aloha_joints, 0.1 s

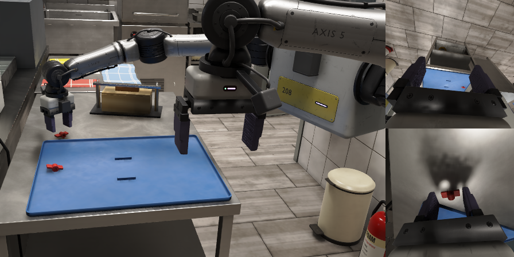R joints 82 54 -98 52 -85 75 70, 597 -561 891, 0 0 -100, -95 -31 0, 52. L joints 119 39 -109 80 112 -92 110, 592 269 1179, 1 -2 -100, 95 -31 1, 94. Torso joints 324. Base. Camera 922 684 1415, -52 -76 -39, -84 55 6
[2.069, 0.683, -1.905, 1.395, 1.954, -1.614, 1.918, 1.00, 1.424, 0.943, -1.703, 0.914, -1.485, 1.317, 1.217, 0.55, 0.324, 0.000, 0.000, 0.000]

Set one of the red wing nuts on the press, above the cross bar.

[2.069, 0.684, -1.905, 1.395, 1.954, -1.614, 1.918, 1.00, 1.390, 0.925, -1.700, 0.881, -1.480, 1.289, 1.201, 0.55, 0.324, 0.000, 0.000, 0.000]
